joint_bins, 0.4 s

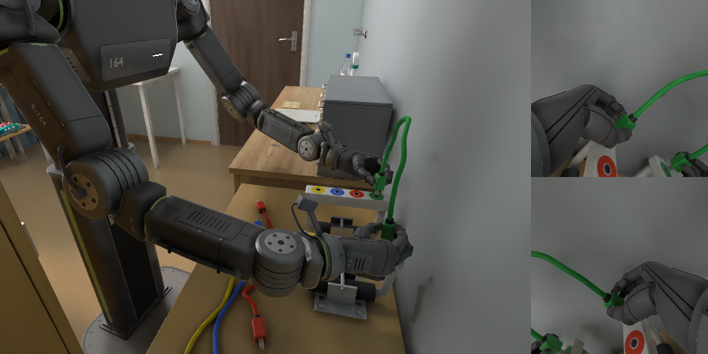R joints 29 6 -6 55 96 -38 -7, 670 -87 934, 23 96 -14, 97 -23 0, 15, tips 13 24 104, 20 50 105, 5 52 105, -9 36 47, -18 35 43. L joints 22 21 -35 74 36 4 81, 639 91 930, 48 -87 -8, -88 -48 0, 14, tips 12 -25 104, 19 -52 106, 6 -51 105, -8 -34 48, -18 -34 44. Torso joints 800. Base. Camera 639 -521 1246, -34 80 -49, 92 40 0

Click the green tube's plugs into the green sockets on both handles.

131 126 131 119 132 126 119 1 128 128 128 128 128 128 128 128 128 128 128 128 128 128 128 129 128 125 124 128 132 129 1 128 128 128 128 128 128 128 128 128 128 128 128 128 128 128 128 128 128 128
